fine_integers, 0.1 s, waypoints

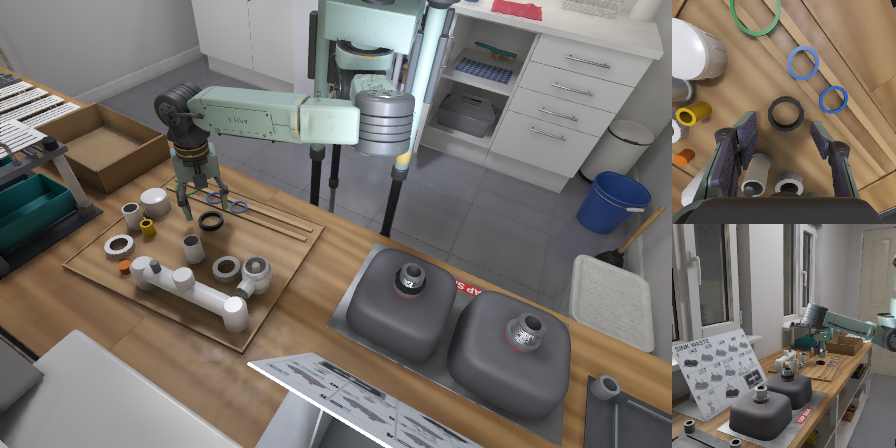R 578 -251 68, 0 0 -100, -63 77 0, 68. Base. Camera 1087 167 659, -68 -15 -72, -29 95 7
57798,-25113,6823,-10547,29547,-28,6768,0,0,0

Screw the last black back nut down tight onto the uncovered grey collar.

57630,-25481,6749,-10983,29385,0,6764,-35,-8,1
